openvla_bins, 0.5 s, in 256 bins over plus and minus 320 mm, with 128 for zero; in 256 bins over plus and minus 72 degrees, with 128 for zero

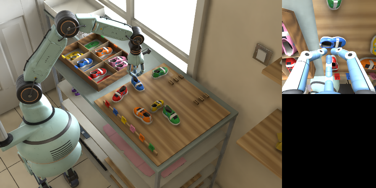R -31 -115 1828, -2 70 72, 12 71 -69, 12, tips 0 -14 147, 12 7 146, -12 7 147. Base. Camera 2144, 1 -70 -71

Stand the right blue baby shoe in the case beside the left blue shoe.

134 130 136 128 129 127 21 128 128 128 128 128 128 128 128 128 128 128 128
